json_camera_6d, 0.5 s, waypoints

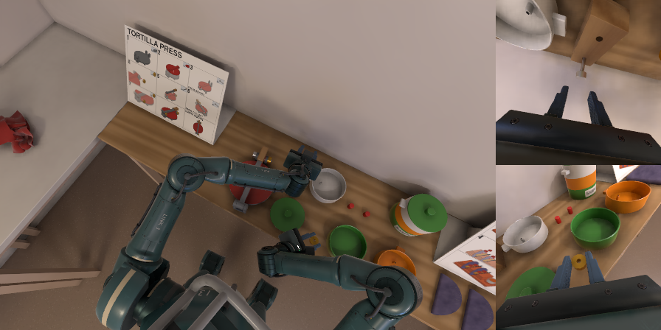R 214 246 835, 75 -7 66, 37 86 -34, 27. L 208 -46 889, 36 -47 81, -89 -43 15, 38. Base. Camera 923, 2 -37 -93
{"right": {"position": [0.214, 0.246, 0.835], "rotation": [0.547, -0.500, -0.671, 0.374, 0.863, -0.339], "gripper": 0.027}, "left": {"position": [0.208, -0.046, 0.889], "rotation": [-0.278, 0.771, 0.572, -0.889, -0.432, 0.150], "gripper": 0.038}, "base": [0.000, 0.000, 0.000]}

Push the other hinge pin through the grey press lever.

{"right": {"position": [0.214, 0.246, 0.835], "rotation": [0.547, -0.500, -0.671, 0.374, 0.863, -0.339], "gripper": 0.000}, "left": {"position": [0.212, -0.041, 0.918], "rotation": [-0.278, 0.772, 0.572, -0.890, -0.432, 0.150], "gripper": 0.038}, "base": [0.000, 0.000, 0.000]}
